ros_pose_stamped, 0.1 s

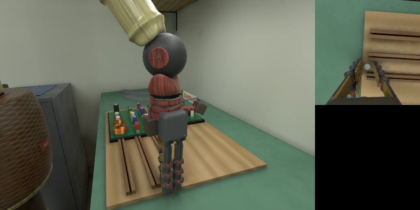R 585 -281 34, 0 0 -100, -21 98 0, 29. Camera 511 -604 325, 16 94 -31, 98 -18 -4
pose: {position: {x: 0.5854, y: -0.2811, z: 0.0341}, orientation: {x: -0.105, y: 0.994, z: 0.002, w: 0.001}}
gripper: {position: 0.0291}

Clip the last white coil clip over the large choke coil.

pose: {position: {x: 0.5852, y: -0.2810, z: 0.0342}, orientation: {x: -0.105, y: 0.994, z: 0.000, w: 0.000}}
gripper: {position: 0.0000}
